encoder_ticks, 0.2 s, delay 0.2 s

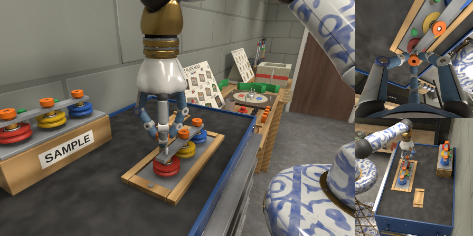R joints 42 49 92 111 -51 78 -120, 435 136 101, 1 0 -100, -100 -9 -1, 22, tips 0 -19 147, 17 10 146, -17 10 146. Torso joints 574. Base. Camera 236 433 295, 44 -80 -41, -87 -49 1
2530,2610,3100,3307,1468,2939,685,22,0,-19,147,17,10,146,-17,10,146,574,0,0,2048

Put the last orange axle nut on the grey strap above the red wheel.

2541,2632,3117,3327,1453,2948,594,7,0,-16,145,13,8,145,-12,7,144,574,0,0,2048
